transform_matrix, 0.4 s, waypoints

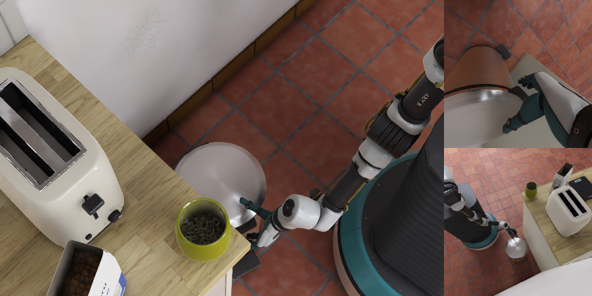R 359 -423 380, 11 -87 -47, 38 48 -79, 96, tips 15 -12 123, 21 106 124, 4 106 125, -13 107 122, -28 104 102. Camera 876 -88 2236, -31 -25 -91, -63 78 0
matrix: -0.919 0.379 0.107 0.359 0.094 0.476 -0.875 -0.423 -0.383 -0.794 -0.473 0.380; gripper: 0.096; thumb: 0.015 -0.012 0.123; index: 0.021 0.106 0.124; middle: 0.004 0.106 0.125; ring: -0.013 0.107 0.122; little: -0.028 0.104 0.102

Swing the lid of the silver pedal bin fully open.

matrix: -0.854 0.503 0.132 0.349 0.109 0.422 -0.900 -0.433 -0.508 -0.755 -0.415 0.419
